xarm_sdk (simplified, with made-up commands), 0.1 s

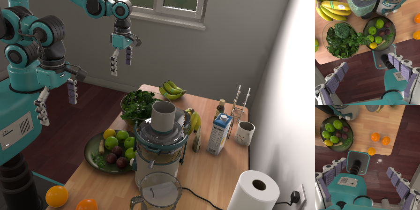R 469 -118 400, 0 0 -100, 0 -100 0, 116. L 471 282 383, 0 0 -100, 0 -100 0, 116. Camera 943 -627 878, -26 80 -55, 93 36 9
right.set_servo_cartesian([469.1, -118.1, 399.8, 179.9, 0.1, 0.1])
right.set_gripper_position(850)
left.set_servo_cartesian([470.6, 281.9, 383.1, 180.0, 0.1, 0.0])
left.set_gripper_position(850)

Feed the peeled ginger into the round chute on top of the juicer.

right.set_servo_cartesian([468.8, -118.1, 391.1, 180.0, 0.0, 0.0])
left.set_servo_cartesian([470.7, 281.8, 374.0, 180.0, 0.0, 0.0])
